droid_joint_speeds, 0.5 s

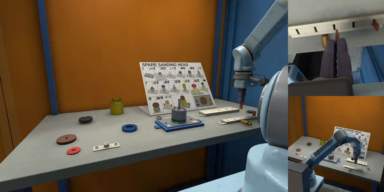R joints 71 39 41 104 -49 57 -34, 429 -339 91, 0 -1 -100, 10 -99 1, 2. Torso joints 521. Camera -29 265 229, 93 -31 -18, -32 -95 -1

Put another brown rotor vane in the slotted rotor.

[-0.33, -0.07, 0.15, 0.12, -0.04, 0.02, -0.05, 1.00, 0.000]
